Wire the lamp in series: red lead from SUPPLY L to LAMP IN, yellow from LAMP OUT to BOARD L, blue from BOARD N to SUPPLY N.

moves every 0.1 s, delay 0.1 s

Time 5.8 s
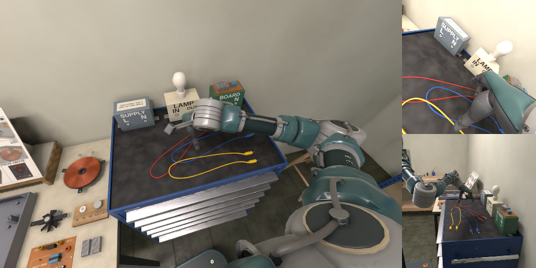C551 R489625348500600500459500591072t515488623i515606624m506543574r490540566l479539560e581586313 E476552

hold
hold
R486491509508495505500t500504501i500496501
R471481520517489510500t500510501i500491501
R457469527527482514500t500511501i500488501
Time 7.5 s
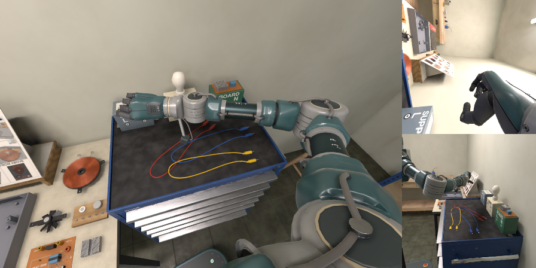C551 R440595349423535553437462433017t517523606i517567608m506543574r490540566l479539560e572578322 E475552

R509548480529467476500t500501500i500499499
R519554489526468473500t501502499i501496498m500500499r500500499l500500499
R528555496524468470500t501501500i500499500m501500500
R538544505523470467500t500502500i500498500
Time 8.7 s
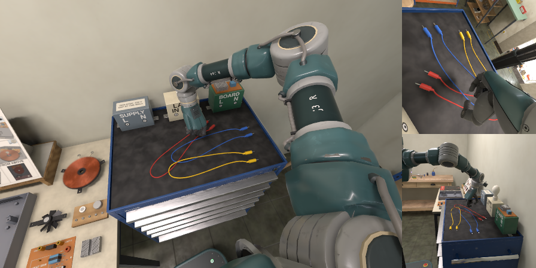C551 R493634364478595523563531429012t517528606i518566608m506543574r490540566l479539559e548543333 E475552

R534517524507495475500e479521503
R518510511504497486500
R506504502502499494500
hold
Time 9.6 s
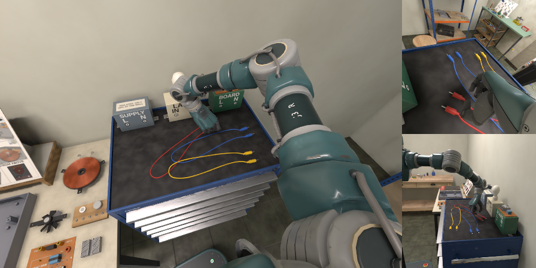C551 R507641373506595530575516436012t517528606i518566608m506543574r490540566l479539559e540551334 E475552

R499499497
R499499498
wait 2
R501503502501500501500t500502500
R504507506t501506498i501494498m500500499r500500499
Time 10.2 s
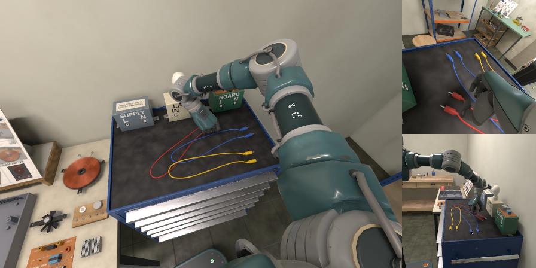C551 R506641373505595530575516436012t517528606i518566608m506543574r490540566l479539559e540551334 E475552

R506510509502500502500t500502500i500498500m500501500
R506512510503500503500t500503499i500496499
R505514507t501510496i502490496m500500498r500500497l500501498e504513499
R503516503t500499500i500499500m500500501r500500501l500500501e502519499
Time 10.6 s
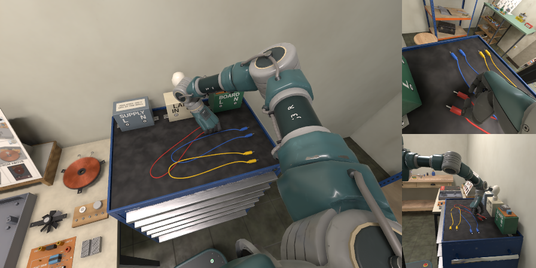C551 R508645376503595532574519436007t518531606i518563607m506544574r490540566l479539559e541553334 E475552

R501514501t501504499i501495499m500500499r500500499l500500499e501516498
R501511499t499495503i498505503m500500501r500500502l500500501
R501506497498500497500i499504502m500500501
R503504494495500494500t499496502i499505502
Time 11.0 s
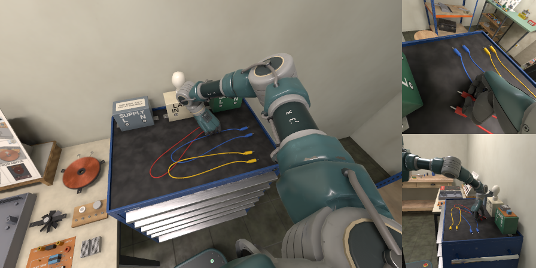C551 R509650378502595532574520436002t518534605i519559606m506544573r490540565l478539558e541559334 E475552

R504502494493500492500t500498501
R504502494493500492500
R503503495495500494500i500499500
Rt499500500i500499500
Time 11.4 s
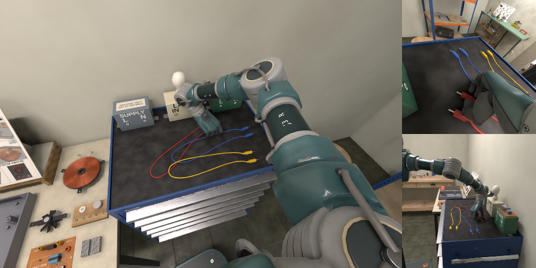C551 R511651376511596525576508435007t518531606i518563608m506544574r490540566l478539559e537561334 E475552

hold
R500500499
hold
hold
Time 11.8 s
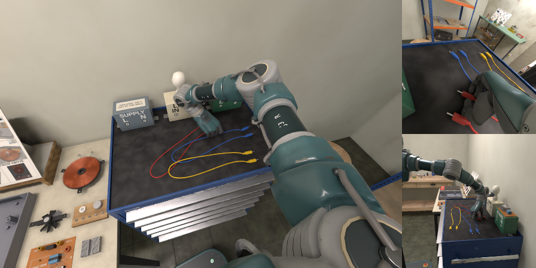C551 R512652376513596523576505435007t517531606i518563608m506544574r490540566l478539559e535562334 E475552

hold
hold
hold
Rt500505500i500495500
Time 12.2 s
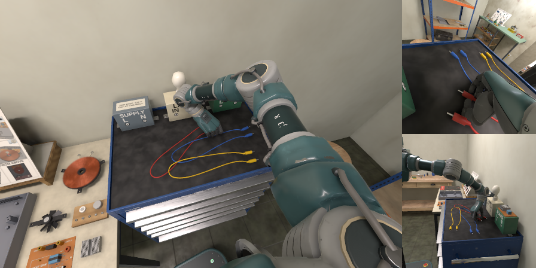C551 R512652376514596523576505435007t517531606i518563608m506544574r490540566l478539559e535562334 E475552

hold
R499501499
Rt500498500i500499500
Rt501501498i501497498m500500498r500500498l501500499
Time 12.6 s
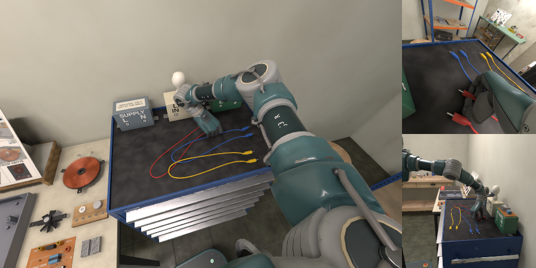C551 R512652376514596523576505435002t517535607i518559608m506544574r490540566l478539559e535562334 E475552

Rt501505497i501494497m500500497r500500497l501500497
Rt501507496i501494497m500500497
R499499498i501494498m500500497r500500497l500500497
R499496498i501494498m500500497r500500497
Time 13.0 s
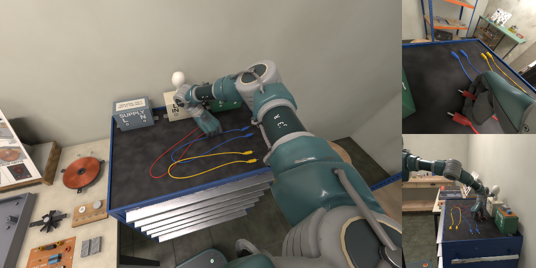C551 R512652376513596523576505435001t518535605i519558606m506544572r490540564l479539557e535562334 E475552

R500492498t501505499i501495499m500500497r500500497l500501498
R500488498t500502500i500497499m500500497r500500497l501501498
R500484499t500501500i500498499m500500497r500500497l500501498
R500486499t500502499m500500497r500501498l500501498
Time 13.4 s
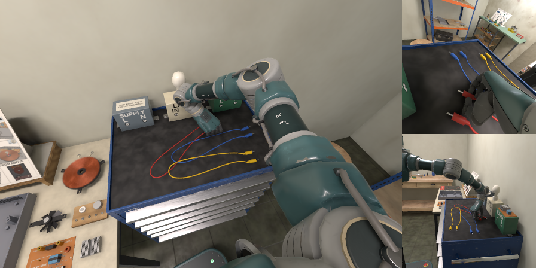C551 R512650375513596523576505435001t518535606i519558608m506544568r491540560l479540554e536561334 E475552

Rm500501498
Rt500503499i500496499r499502499
R499499498
hold
